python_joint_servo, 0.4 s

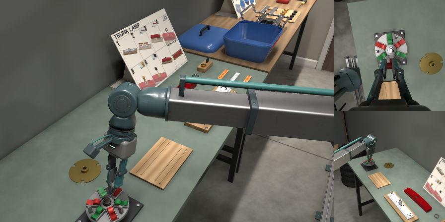R joints -8 92 177 160 16 -84 -61, 863 179 123, 10 30 -95, 93 -36 -1, 13. Torso joints 657. Base. Camera 607 626 721, 20 -78 -60, -97 -25 0
arm.servo_j([-0.141, 1.611, 0.177, 0.160, 0.285, -1.464, -1.073])
arm.gripper.move(0.013)
torso.move(0.657)
base.move(0.000, 0.000, 0.000)

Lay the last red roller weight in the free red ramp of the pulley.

arm.servo_j([-0.133, 1.601, 0.182, 0.165, 0.335, -1.453, -1.149])
arm.gripper.move(0.006)
